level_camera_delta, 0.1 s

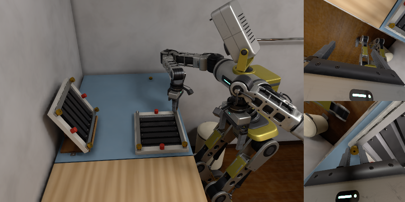R 130 768 1146, 0 100 0, -43 0 -90, 25. L 288 596 706, 0 100 0, -27 0 96, 110. Base. Camera 818, 0 53 85, 100 0 0

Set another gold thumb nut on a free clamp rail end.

R500505500500500500475 L500500500
